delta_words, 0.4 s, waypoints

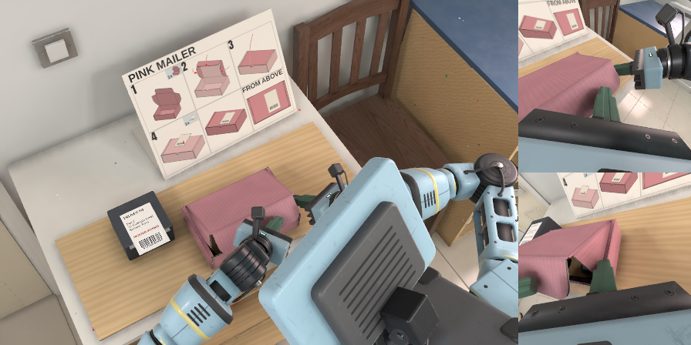R 122 1267 720, -70 58 42, 62 22 75, 0. L 73 1214 632, 36 54 76, 90 -1 -43, 0. Base. Camera 1355, 2 85 53, 100 -3 0

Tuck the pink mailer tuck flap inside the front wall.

R down 9 tipaway 0 open 1 L left 6 down 8 away 10 tipaway 0 B500500500
